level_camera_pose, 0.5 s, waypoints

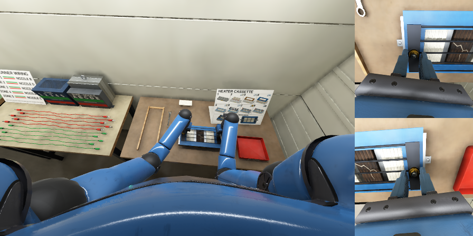R 309 798 354, 0 100 0, 100 0 3, 28. L 46 797 379, 0 100 0, 96 0 -27, 28. Base. Camera 897, 0 85 53, 100 0 0
R577699339500600500600500503028 L512699345500600500596500473028 B500500500

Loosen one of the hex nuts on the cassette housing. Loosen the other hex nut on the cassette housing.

R577700339501600500600499503006 L511700345500600500596500473006
